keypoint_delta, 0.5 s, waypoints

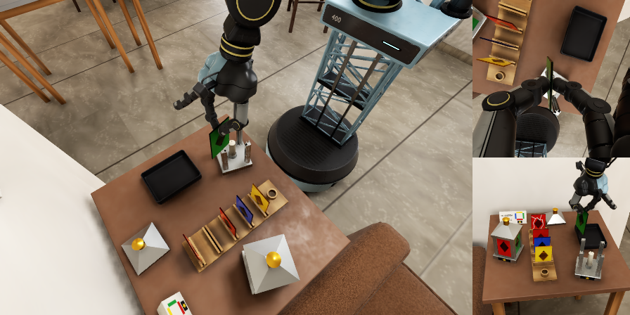R -48 431 340, -24 96 -16, -77 -8 63, 0, tips 0 -13 176, 30 111 168, 0 9 178, -30 115 166. Camera 718, -2 87 50, 100 2 0

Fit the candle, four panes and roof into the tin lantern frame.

R525521593475498532494498545t500503499i500506495m500495498r500502498
